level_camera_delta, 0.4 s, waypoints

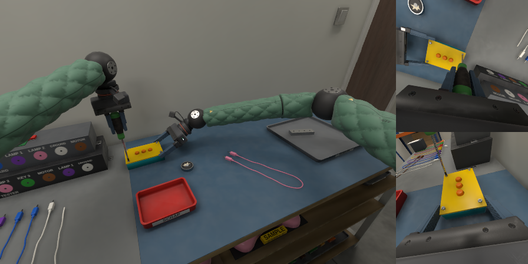R -185 454 644, -81 47 -35, -39 0 92, 100. L -292 308 564, 0 100 0, -86 0 -51, 29. Base. Camera 487, -2 51 86, 100 4 0

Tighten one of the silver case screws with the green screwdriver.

R500501500500500500488 L501503501500513500481
